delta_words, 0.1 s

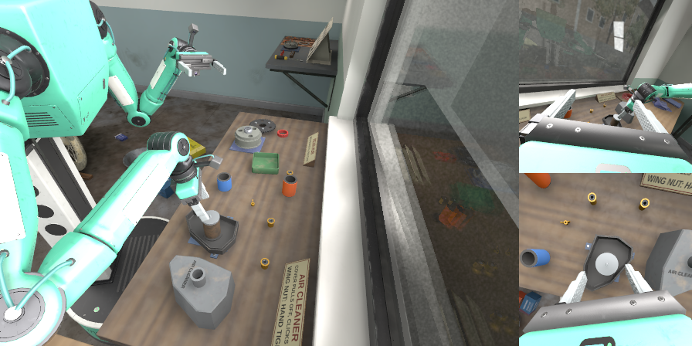R -142 545 504, 27 96 4, 15 0 -99, 73. L -163 296 858, 57 7 -82, -81 -14 -57, 110. Camera 1414, 2 64 77, 100 -2 0

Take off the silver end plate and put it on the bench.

R left 2 down 1 near 2 tipaway 0 L right 1 tipaway 0
